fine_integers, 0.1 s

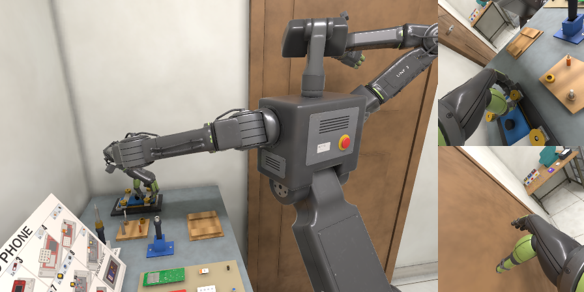R 218 -383 585, 82 -55 -15, -57 -80 -20, 96, tips 15 -12 123, 21 106 124, 4 106 125, -13 107 122, -28 104 102. L 423 435 59, 1 -1 -100, 47 88 -1, 18, tips 9 -30 123, 24 -66 126, 5 -59 123, -10 -43 56, -22 -42 51. Base. Camera -529 609 578, 84 -45 -32, -48 -88 -2
21765,-38337,58485,20316,-8574,18685,9600,1495,-1205,12306,2111,10566,12424,395,10634,12532,-1255,10670,12162,-2813,10437,10222,42333,43525,5931,7627,30359,-148,1790,918,-2986,12338,2408,-6622,12611,549,-5931,12332,-1020,-4284,5556,-2191,-4176,5070,0,0,0

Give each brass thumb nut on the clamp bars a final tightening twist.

21632,-38225,58556,20316,-8575,18683,9600,1492,-1200,12307,2112,10562,12425,393,10631,12533,-1256,10666,12164,-2814,10435,10224,42159,43734,5818,3462,31099,-139,2932,1418,-2386,12338,2408,-7022,12511,549,-6831,12432,-1020,-4184,5756,-2120,-4089,5159,0,0,0
